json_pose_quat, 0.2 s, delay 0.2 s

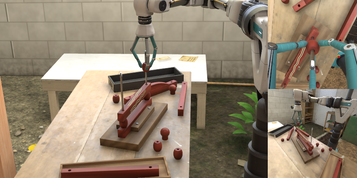R 468 -371 956, 0 0 -100, -94 35 0, 28, tips 0 -20 197, 18 11 199, -18 10 199. Base. Camera 494 1457 1612, 2 -92 -39, -100 0 -4
{"arm": {"position": [0.468, -0.371, 0.956], "rotation": [0.002, -0.569, 0.822, -0.001], "gripper": 0.028, "thumb": [0.000, -0.020, 0.197], "index": [0.018, 0.011, 0.199], "middle": [-0.018, 0.010, 0.199]}, "base": [0.000, 0.000, 0.000]}

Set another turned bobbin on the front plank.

{"arm": {"position": [0.468, -0.370, 1.049], "rotation": [0.001, -0.570, 0.822, 0.000], "gripper": 0.040, "thumb": [0.000, 0.015, 0.183], "index": [-0.028, -0.016, 0.173], "middle": [0.028, -0.016, 0.172]}}
